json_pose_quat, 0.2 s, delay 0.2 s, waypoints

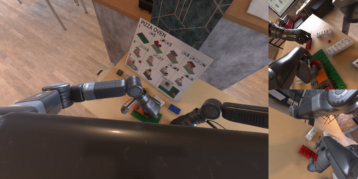R 125 -217 32, 0 0 -100, -59 81 0, 21, tips 17 22 107, 17 72 108, 6 43 74, -10 40 66, -22 39 60. L 199 -66 43, -1 -2 -100, 47 88 -2, 4, tips 18 -32 107, 18 -58 109, 7 -44 63, -10 -42 56, -22 -42 51. Base. Head 5 66. Camera 54 3 693, 39 4 -92, 9 -100 0
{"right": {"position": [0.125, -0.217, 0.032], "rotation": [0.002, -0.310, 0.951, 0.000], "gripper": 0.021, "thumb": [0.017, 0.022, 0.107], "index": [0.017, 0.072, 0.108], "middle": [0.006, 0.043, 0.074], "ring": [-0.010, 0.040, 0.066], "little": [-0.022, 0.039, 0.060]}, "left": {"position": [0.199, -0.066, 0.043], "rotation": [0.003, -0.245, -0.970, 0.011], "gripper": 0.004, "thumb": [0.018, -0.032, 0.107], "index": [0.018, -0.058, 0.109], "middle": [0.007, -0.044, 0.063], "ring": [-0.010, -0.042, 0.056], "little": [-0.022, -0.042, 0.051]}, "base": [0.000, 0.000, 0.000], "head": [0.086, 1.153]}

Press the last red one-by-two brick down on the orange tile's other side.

{"right": {"position": [0.125, -0.216, 0.032], "rotation": [0.001, -0.312, 0.950, 0.001], "thumb": [0.017, 0.021, 0.106], "middle": [0.006, 0.043, 0.073], "ring": [-0.010, 0.040, 0.065], "little": [-0.021, 0.039, 0.059]}, "left": {"position": [0.198, -0.065, 0.040], "rotation": [0.003, -0.248, -0.969, 0.011], "gripper": 0.000, "thumb": [0.018, -0.038, 0.103], "index": [0.019, -0.049, 0.104], "middle": [0.007, -0.045, 0.063], "little": [-0.021, -0.041, 0.051]}}
